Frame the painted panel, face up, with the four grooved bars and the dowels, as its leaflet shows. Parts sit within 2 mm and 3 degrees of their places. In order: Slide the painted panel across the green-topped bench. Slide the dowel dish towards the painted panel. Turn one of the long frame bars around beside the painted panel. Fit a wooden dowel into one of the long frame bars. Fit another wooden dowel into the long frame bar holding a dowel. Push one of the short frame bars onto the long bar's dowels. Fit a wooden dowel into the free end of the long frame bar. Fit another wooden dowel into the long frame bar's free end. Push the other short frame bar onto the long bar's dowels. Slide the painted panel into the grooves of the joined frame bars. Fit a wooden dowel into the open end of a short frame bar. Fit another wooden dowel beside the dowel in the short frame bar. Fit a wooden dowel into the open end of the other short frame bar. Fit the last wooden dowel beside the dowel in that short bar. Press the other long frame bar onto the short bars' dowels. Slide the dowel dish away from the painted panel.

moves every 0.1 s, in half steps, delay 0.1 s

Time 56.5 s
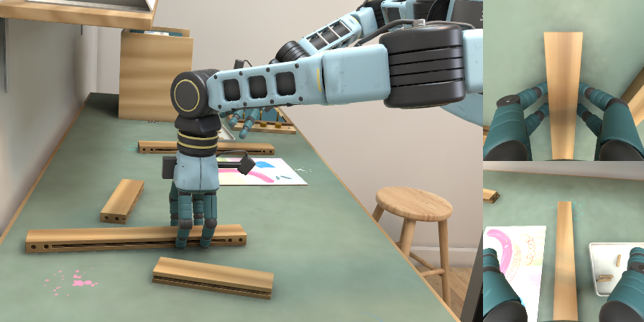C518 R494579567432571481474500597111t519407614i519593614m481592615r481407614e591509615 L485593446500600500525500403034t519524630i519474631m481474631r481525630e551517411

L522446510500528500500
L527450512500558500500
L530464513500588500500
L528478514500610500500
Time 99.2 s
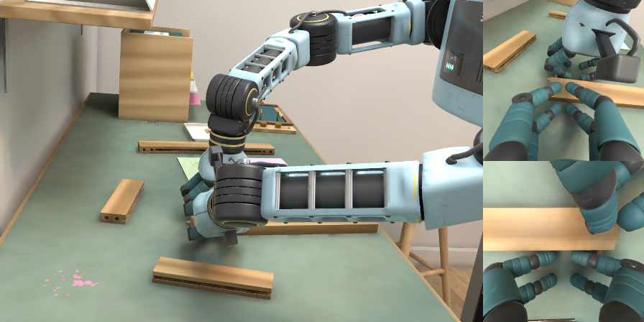C518 R496599472498600505403499476015t519484609i519516609m481516609r481484609e536523532 L494589450485554583595486526004t519510631i519490631m481490632r481510631e573538386

R503500472500482500500 L519498472500482500500
R505498465500478500500 L522498465500478500500
R506498463500478500500 L524498464500478500500
R506498469500480500500 L520498470500482500500
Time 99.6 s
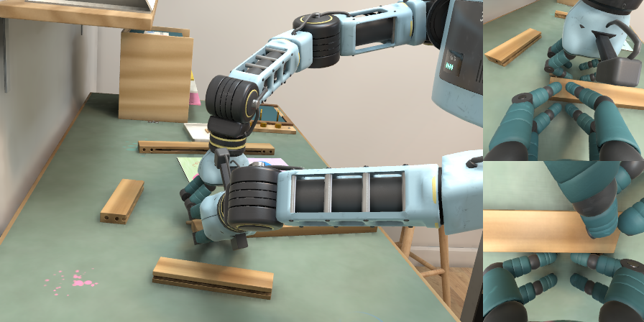C518 R496599468498600505405500468015t519484609i519516609m481516609r481484609e537523527 L495589447478554581593486534004t519510631i519490631m481490632r481510631e578537382

R503496481 L517500478500486500500
R485478506 L513498484
R468460527499508503500 L509498485
R463458531496546506500 L507498491
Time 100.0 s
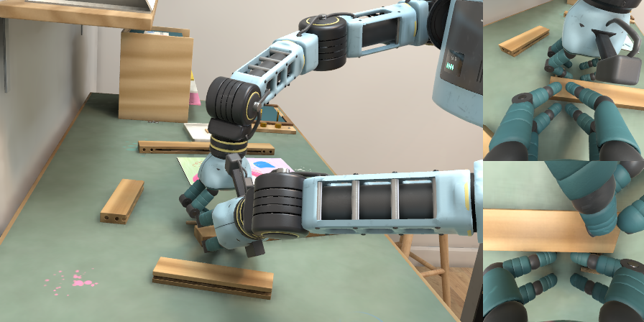C518 R496598464498600505408501460015t519484609i519516609m481516609r481484609e539523523 L498589442471554579590486542004t519510631i519490631m481490632r481510631e584536377

R471468523492588508500
R480480513491618508500
R483486507488634507500
R485490504488638507500
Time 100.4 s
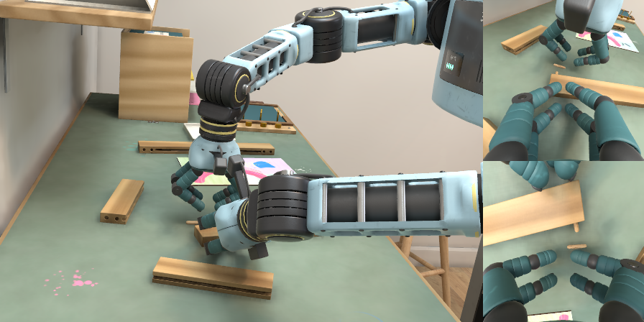C518 R491593467497600504401497486015t519484609i519516609m481516609r481484609e537521526 L498589441471554579589486542004t519510631i519490631m481490632r481510631e585536376

R485490504487642506500
R486492504486642504500
R486492502486642504500
R485492500484642503500
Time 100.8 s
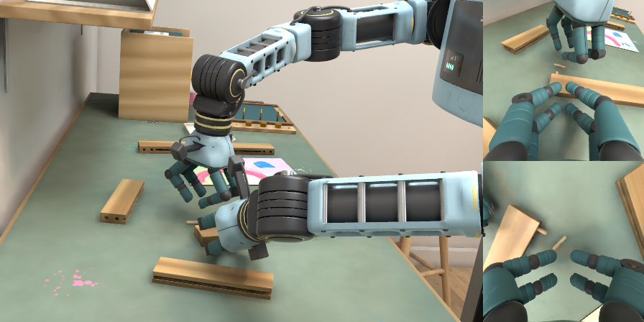C518 R488591468495600500424496565015t519484609i519516609m481516609r481484609e537520528 L498589441471554579589486542004t519510631i519490631m481490632r481510631e585536376

R485492500484642503500
R487494499483642501500
R487494499482640499500
R487496499481640497500
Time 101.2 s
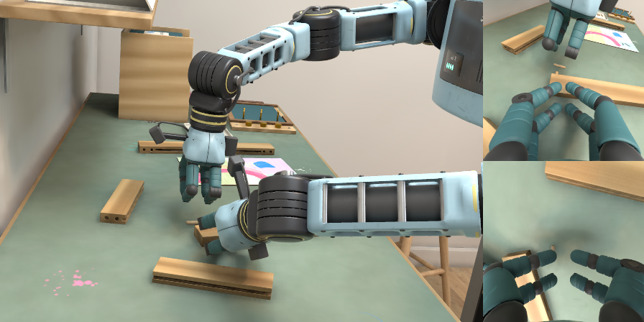C518 R485590467492600497490503599015t519484609i519516609m481516609r481484609e536520528 L498589441471554579589486542004t519510631i519490631m481490632r481510631e585536376

R488496497481640495500
R488498497481640495500
R489498496480640493500
R489498496480640493500
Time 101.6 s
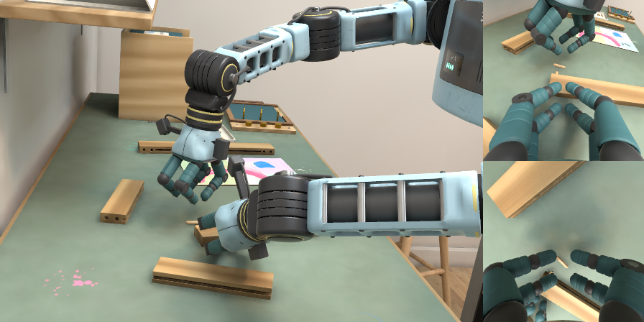C518 R483590466491599493561511578015t519484609i519516609m481516609r481484609e536521528 L498589441471554579589486542004t519510631i519490631m481490632r481510631e585536376

R491498495477642492500
R491498495476640491500
R493498494476640489500
R493500494475640487500
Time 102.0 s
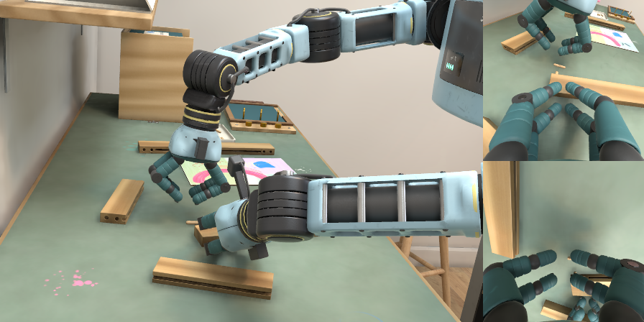C518 R481590465488599490596514523015t519484609i519516609m481516609r481484609e537522529 L498589441471554579589486542004t519510631i519490631m481490632r481510631e585536376

R495500493475640487500
R497502493474640485500
R499502494473638483500
R501504491473630483500
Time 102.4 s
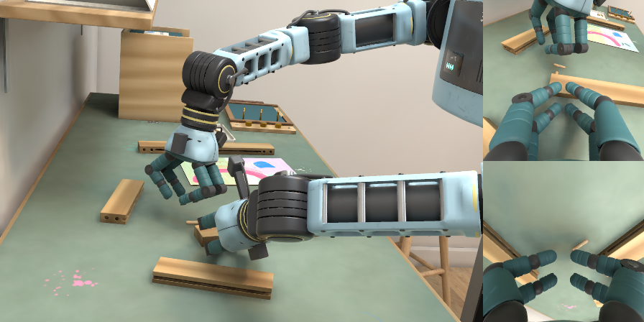C518 R479590464486598486581503441015t519484609i519516609m481516609r481484609e537522529 L498589441471554579589486542004t519510631i519490631m481490632r481510631e585536376

R502504490477616486500
R503504492483582490500
hold
hold
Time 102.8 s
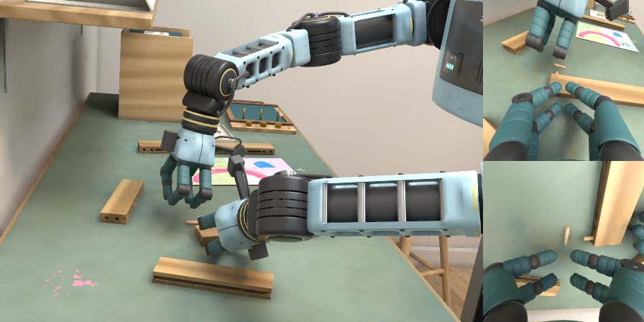C518 R479591462484597484529489405015t519484609i519516609m481516609r481484609e537524529 L498589441471554579589486542004t519510631i519490631m481490632r481510631e585536376

hold
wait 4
L502498504
L502498506
hold
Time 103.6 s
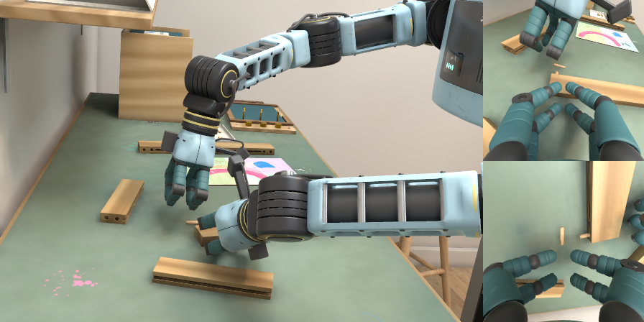C518 R479591462484597483521486403015t519484609i519516609m481516609r481484609e537524529 L498589441471554579589486542004t519510631i519490631m481490632r481510631e585536376

hold
hold
hold
R503510503500504500500
R505524502500508500500
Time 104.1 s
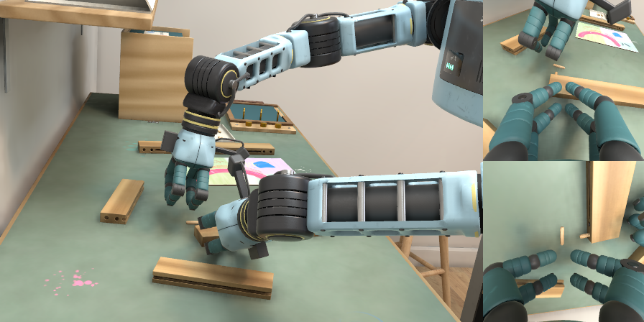C518 R479591462484597483521487403015t519484609i519516609m481516609r481484609e537524529 L498589441471554579590486542004t519510631i519490631m481490632r481510631e585536376

R505532502
R505532502500506500500
R503526503
R503522503
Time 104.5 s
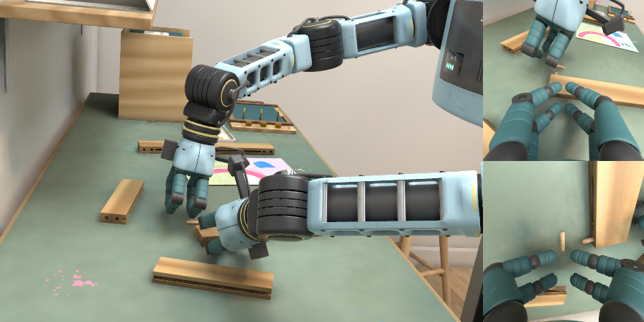C518 R480595462483597484517487402015t519484609i519516609m481516609r481484609e538526528 L498589441471554579589486542004t519510631i519490631m481490632r481510631e585536376

R503514503
hold
hold
Rt500499501
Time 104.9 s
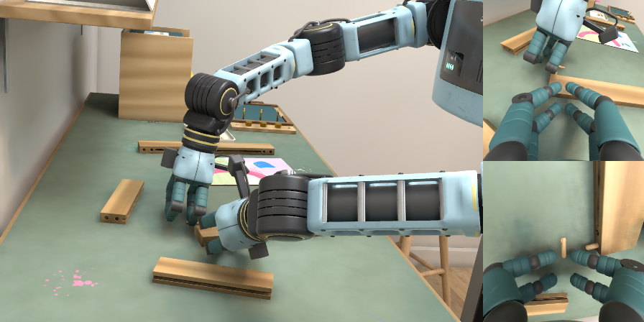C518 R480598462483597484517487402015t518485608i519516609m481516609r481484609e539527527 L498589441471554579590486542004t519510631i519490631m481490632r481510631e585536376

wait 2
Rt500504501i500495500m500495500r500505500
hold
Rt500504500i500495500m500495500r500505500
Rt500505500i500495500m500495500r500505500
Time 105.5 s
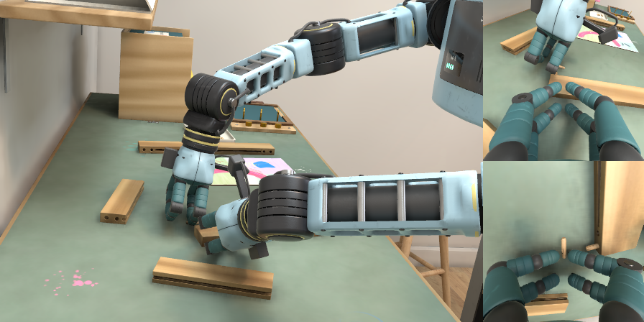C518 R480598462484597484517487402007t518488609i519512609m481513609r481488609e539527526 L498589441471554579590486542004t519510631i519490631m481490632r481510631e585536376

Ri500495500m500495500r500505500
Rt500504500i500495500m500495500r500505500
Rt500504500i500495500m500495500r500505500
Rt500501499i500498498m500498498r500502498
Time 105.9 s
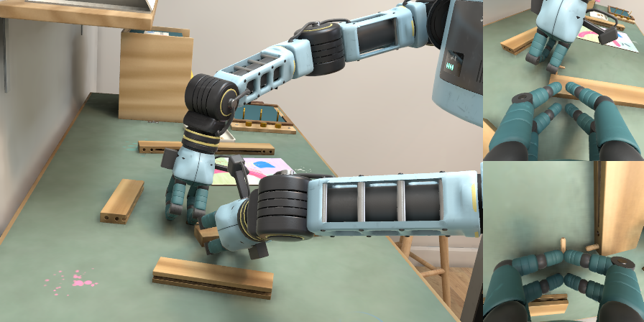C518 R480598461483597484517487402000t518493609i519507609m481507609r481493609e539527526 L498589441471554579589486542004t519510631i519490631m481490632r481510631e585536376

Rt500501498i500497497m500498497r500502497
Rt500503498i500495497m500496497r500504497
hold
Rm500495498r500505498
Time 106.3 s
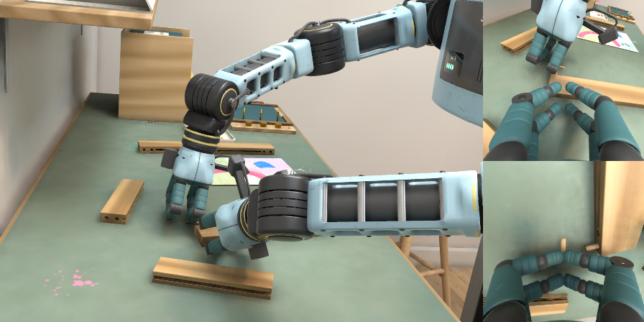C518 R480598462483597484517487402000t518494608i519506608m481506608r481494608e539527526 L498589441471554579589486542004t519510631i519490631m481490632r481510631e585536376

Rt500504498i500494497m500495497r500505497
Ri500494495m500494496r500506496
Rt500505497i500493495
Rm500493495r500507495
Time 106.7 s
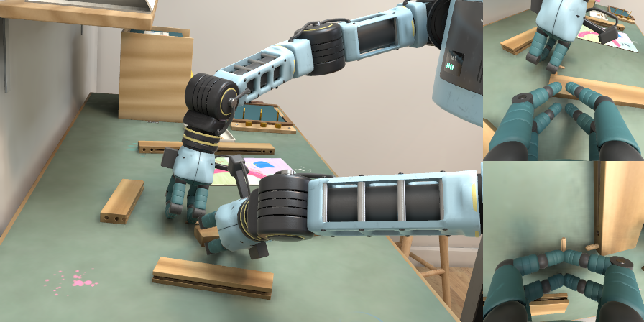C518 R480598462483597484517487402000t519494609i519506609m481506608r481494609e539527527 L498589441471554579590486542004t519510631i519490631m481490632r481510631e585536376

Rt500505496i500492494
R503496503t500506496i500491493m500492494r500508494
R503492503
R502482504t500506495i500490492m500491493r500509493
R502470504t500506496i500491493m500492494
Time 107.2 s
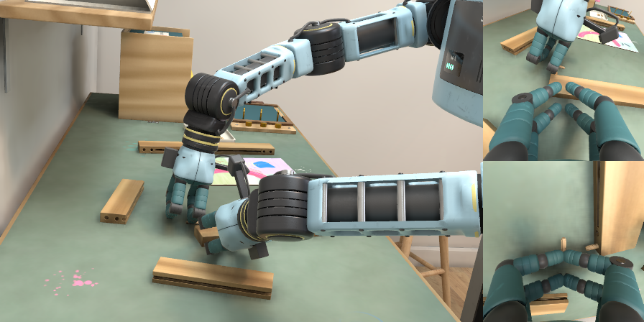C518 R480598462484597484517487402000t519494609i519506609m481505608r481495609e539527527 L498589441471554579589486542004t519510631i519490631m481490632r481510631e585536376

R501462508503484503500t500504497i500494495m500495496r500505496
R502464519509456507500
R501470528518422512500
R500478530525392518500
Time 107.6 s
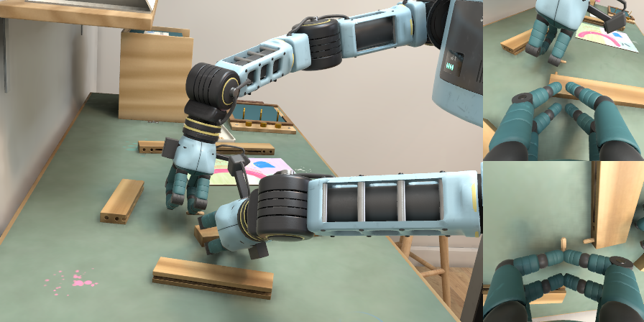C518 R480593462483597484524489404000t519494609i519507609m481506608r481494609e537525529 L498589441471554579590486542004t519510631i519490631m481490632r481510631e585536376

R503484527529374518500i500492494m500494495r500507495 L499500507500504500500
R506486524532364519500t500506496i500491493m500492494r500508494 L493502514500510500500
R507488521534360518500t500506495i500490492m500491493r500509493 L488502523500514500500
R509490520535360516500t500507494i500489491m500490492r500510492 L489502524500514500500
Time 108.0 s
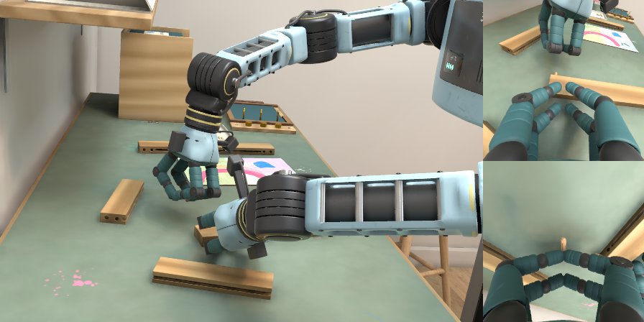C518 R480590466483598488576505435000t519494609i519506609m481506608r481495609e536522533 L498589442472554580590486541004t519510631i519490631m481490632r481510631e584537377

R509490520534360514500t500508494i500488490m500489491r500511491 L489500526498512501500
R510492519536360513500t500508493i500487489r500512490 L489498526498514501500
R512494519535358511500 L489498526498514501500
R512494519536358508500 L491498524500512500500m500500499
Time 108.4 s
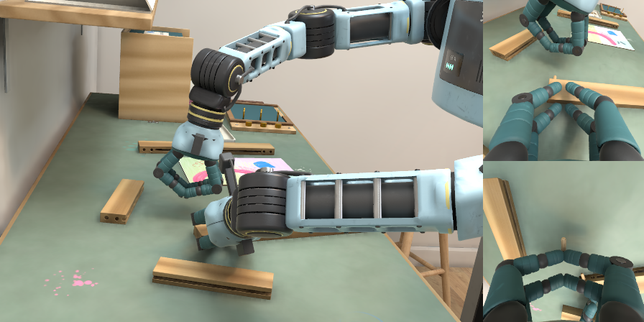C518 R481589469482598493598519507000t519494609i519506609m481505608r481495608e535520535 L496590445478554581593486534004t519510631i519490631m481490632r481510631e579538381

R512496519535358507500 L494500518500508500500
R513496516537358506500 L498502512
R513498516537358504500
R514498513538358501500 L502502504
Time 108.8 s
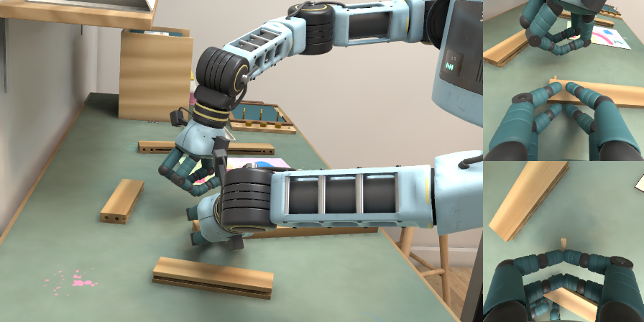C518 R482589472481598498564514576000t519494609i519506609m481505608r481495608e534518536 L495590448483554582595486529004t519510631i519490631m481490631r481510631e576538384

R514500513537360499500
R514502512536360498500 Lm500500501
R515504509538358497500 Lr500500501
R512504508537358495500
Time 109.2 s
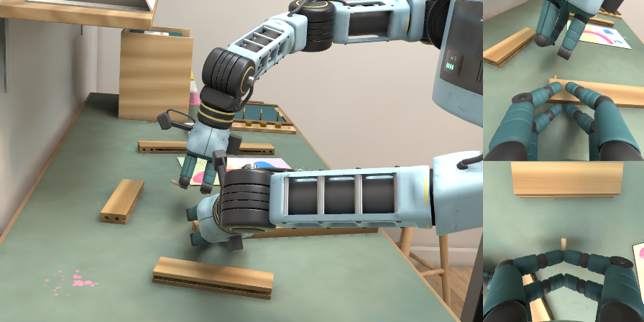C518 R484589474480598503493496600000t519494609i519506609m481505608r481495608e534516536 L495590448483554582595486529004t519510631i519490631m481490630r481510631e576539385

R514504507538358492500
R513506505537360491500
R513508505539360490500 Lm500499501
R511510504538360488500
